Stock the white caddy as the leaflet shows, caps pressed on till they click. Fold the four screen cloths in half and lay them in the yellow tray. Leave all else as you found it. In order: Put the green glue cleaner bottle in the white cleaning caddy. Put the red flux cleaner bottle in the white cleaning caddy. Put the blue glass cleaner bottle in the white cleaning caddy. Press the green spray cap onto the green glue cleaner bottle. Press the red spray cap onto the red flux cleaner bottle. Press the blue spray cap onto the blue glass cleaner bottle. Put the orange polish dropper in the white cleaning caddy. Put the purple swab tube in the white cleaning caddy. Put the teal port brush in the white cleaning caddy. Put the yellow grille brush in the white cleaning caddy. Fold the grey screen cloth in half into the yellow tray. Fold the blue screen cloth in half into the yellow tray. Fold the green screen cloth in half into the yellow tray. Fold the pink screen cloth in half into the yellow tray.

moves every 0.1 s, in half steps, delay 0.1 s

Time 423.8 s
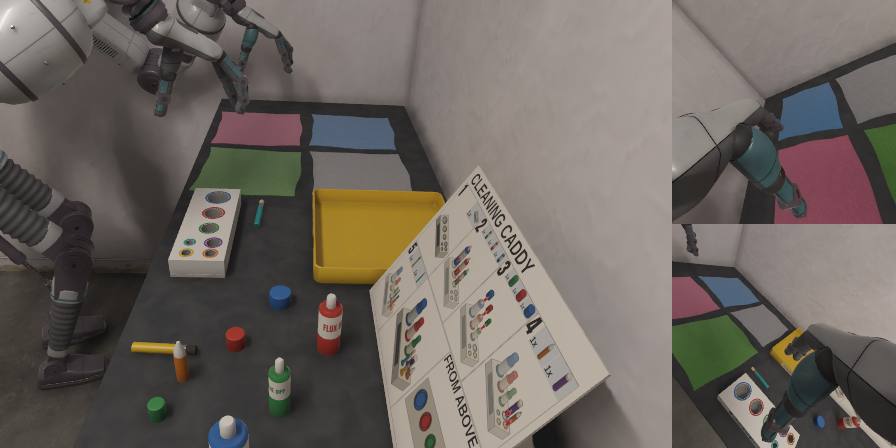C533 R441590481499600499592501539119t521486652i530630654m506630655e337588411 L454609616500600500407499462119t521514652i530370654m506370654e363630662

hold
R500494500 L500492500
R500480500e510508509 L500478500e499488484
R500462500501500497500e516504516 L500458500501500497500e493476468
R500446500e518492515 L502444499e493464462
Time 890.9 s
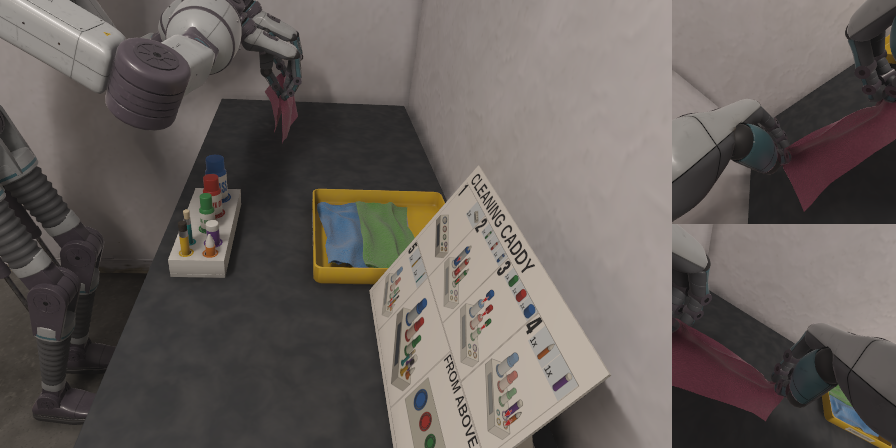C533 R475612570515599500599485503000t524546652i537558654m507556652e426572454 L472612620515599501401515497000t524442651i530422653m505434654e345622644

R555486462501500491500e499482466 L554488460499500492500
R554488460499500492500e499480466 L553490458501500491500
R553490458500500494500e496484465 L551492459502500493500
R551490457502500493500e495488466 L549492458502500493500
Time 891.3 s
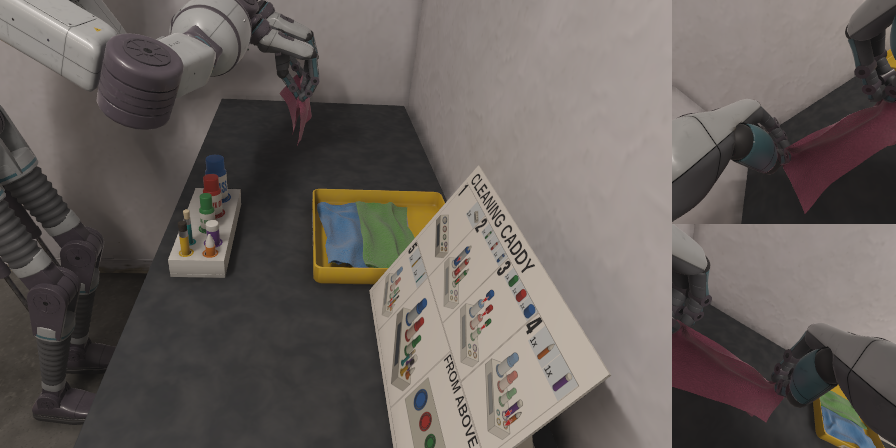C533 R486610563520598500598480503000t524546652i537558654m507556652e426569448 L482610612520598501402520497000t524442651i530422653m505434654e353622639

R548492456501500491500e491490463 L548492456499500492500
R545494453502500493500e491490463 L546494455499500492500
R544494451500500494500e491488463 L544494451500500494500
R544496449501500496500e489490463 L542496450500500494500
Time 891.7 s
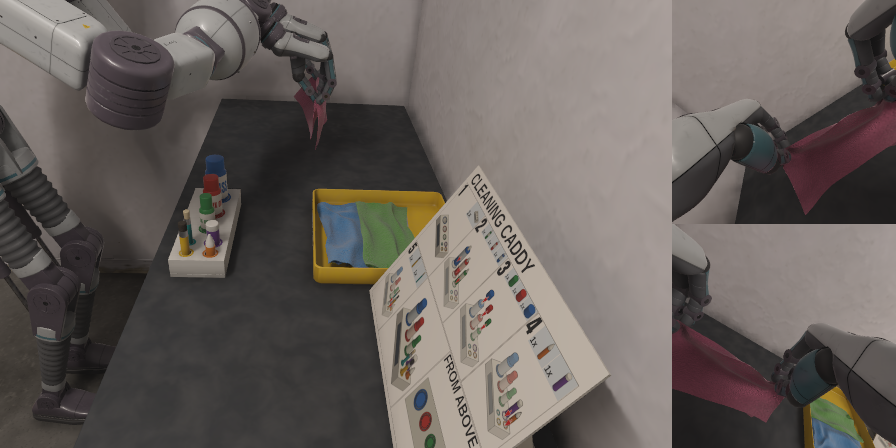C533 R497608554524597501597476503000t524546652i537558654m507556652e425566441 L492608603524597501403524497000t524442651i530422653m505434654e361622632

R541496448501500496500e487490462 L541498446
R538498445e486492460 L538500445501500496500
R535500441501500497500e484492459 L535502441
R532502440501500497500e484492459 L533502442501500496500
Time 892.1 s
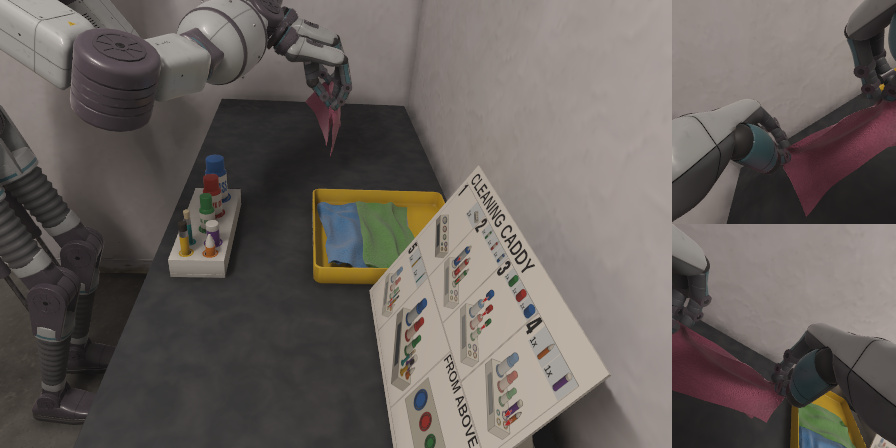C533 R507608541527596501596473503000t524546652i537558654m507556652e421564431 L502608590527596501404527497000t524441651i530422653m505434654e371621621

R532500440501500496500e482490460 L532500440
R532504438e482494460 L532504438
R532502438501500497500e481492462 L532500438501500496500
R531504436501500497500e481492462 L531504436e526490478
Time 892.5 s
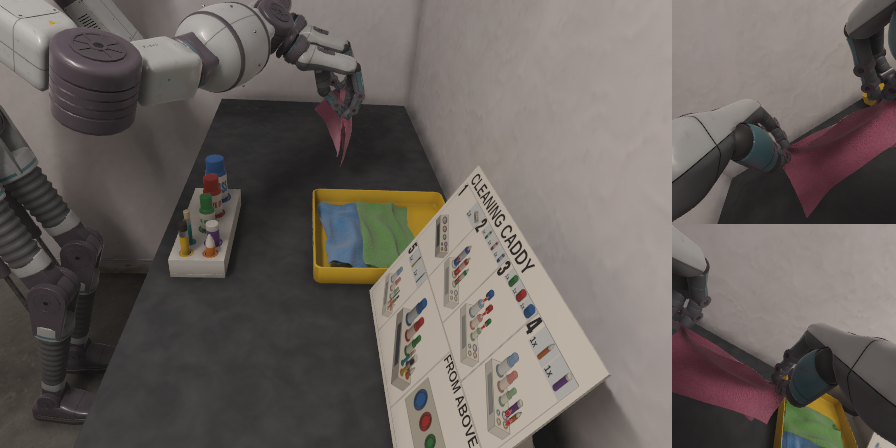C533 R514608528529596501596471502000t524546652i537558654m507556652e418562423 L509608578529596501404529497000t524441651i530422653m505434654e377621612

R532502438501500496500e481492464 L532502438501500496500e530482496
R532504438e482492466 L530504441e531482491
R532504440499500496500e483492468 L530504439499500496500e533478497
R532502440e483492470 L532502438e535476498
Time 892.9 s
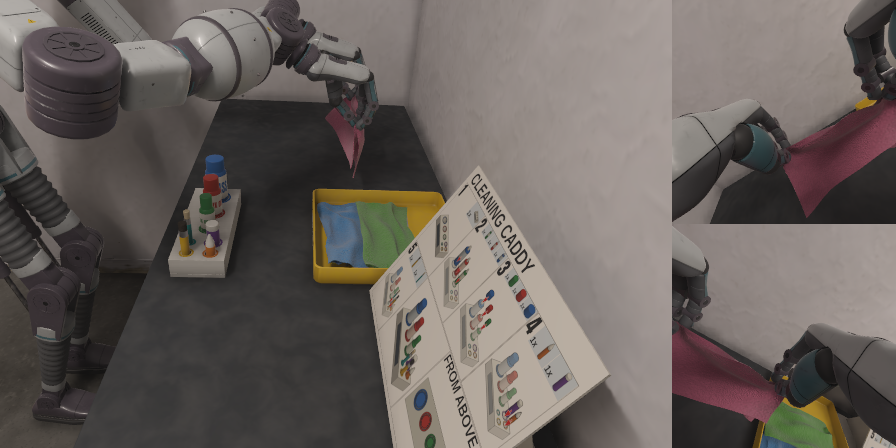C533 R520609515531595501595469502000t524546652i537558654m507556652e414560416 L516609564531595502405531497000t524441651i530422653m505434654e384616611

R531504436501500497500e481492470 L532502440499502496500e539470503
R532504438501500497500e482494472 L532504438499502496500e537472498
R532500438501500496500e483492474 L532502438499500496500e540466499
R530504439e485494475 L529504437499500496500e540468493
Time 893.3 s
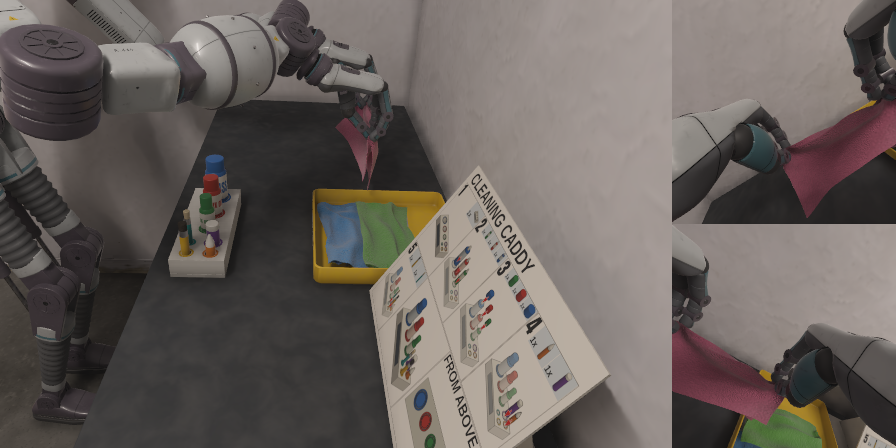C533 R527609502533594501594467503000t524546652i537558654m507556652e410558410 L523609551533594502406533497000t524441651i530422653m505434654e393610610

R532502438501500497500e486492477 L532500440e542464494
R532502438501500496500e486492479 L532504438e538468483
R532502438 L532502440499500496500e533476465
R531504436 L530502439
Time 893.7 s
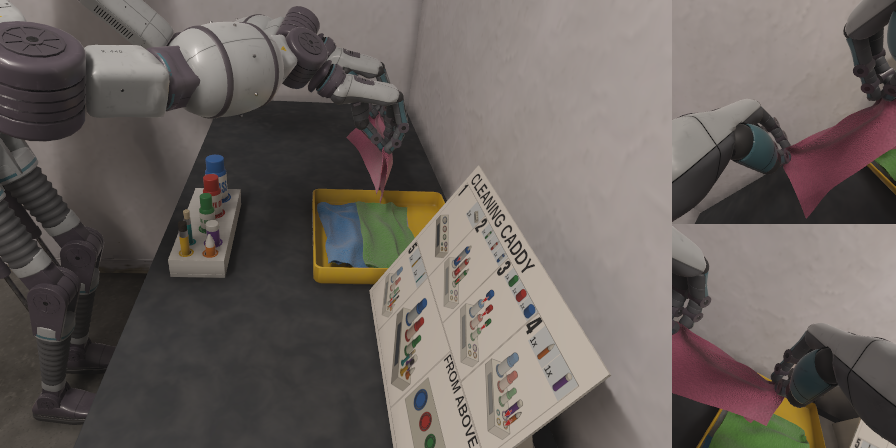C533 R533610490535594501594465503000t524546652i537558654m507556652e408557407 L529610540534594502406534497000t524441651i530422653m505434654e400604608

R532504438501500497500 L530502439501500496500
R532502440501500496500 L532502438
R532504438 L532504438501502496500
R531504436499500496500 L532504438
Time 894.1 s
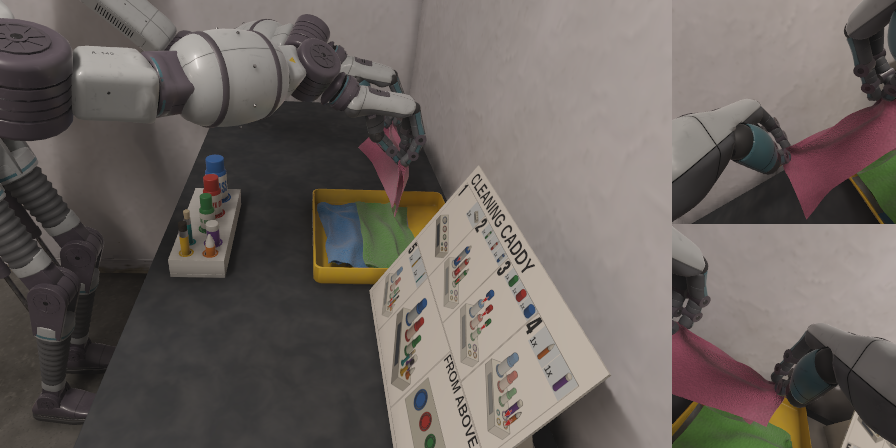C533 R541611476536593501593464503000t524547652i537558654m507556652e406555403 L536611525536593502407536497000t524441651i530422653m505434654e406600594

R532502438e494488489 L530502439499500496500
R530502439501500496500e497488491 L530502439499500496500
R532502438e497490492 L530504439501500496500e527466455
R530504439e499494496 L530502439e536452469
